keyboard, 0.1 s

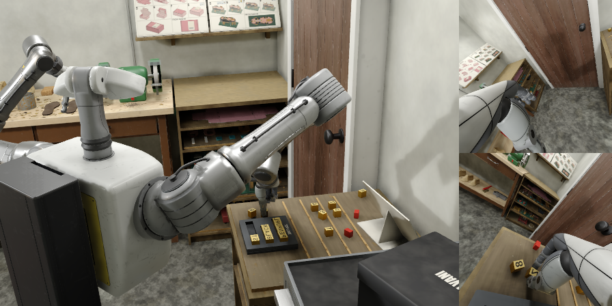R 71 789 1385, 0 100 0, 15 0 99, 5, tips 16 34 135, 17 63 136, 7 47 80, -11 44 71. L -528 486 1617, 0 100 0, -64 0 -77, 104, tips 9 10 133, 25 -112 135, 6 -113 135, -11 -113 131. Camera 823, -2 39 92, 100 5 0

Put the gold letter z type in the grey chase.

R> x5 thumb 1 7 -3 index 2 -7 -4 middle 0 0 -2 ring 0 0 -3
